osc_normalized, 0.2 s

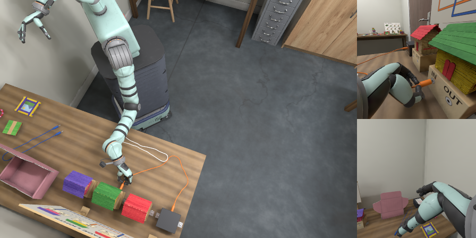R 354 69 442, 20 75 -63, 96 -4 26, 81, tips 13 -10 103, 18 89 104, 3 90 105. L 313 724 32, 52 47 -71, 67 -74 0, 0, tips 15 -30 90, 16 -45 91, 5 -36 61. Base. Camera 134 970 1210, -18 -34 -92, -89 46 0

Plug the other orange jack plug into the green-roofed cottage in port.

[0.000, 0.000, 0.000, 0.000, 0.000, 0.000, -1.00, 0.000, 0.000, 0.000, 0.000, 0.000, 0.000, 0.000, 0.000, 0.000, 0.004, 0.006, -0.001, 0.000, 0.000, 0.000, 0.99, -0.005, 0.028, 0.020, -0.006, -0.023, 0.017, 0.000, 0.000, -0.008, 0.000, 0.000, 0.000]
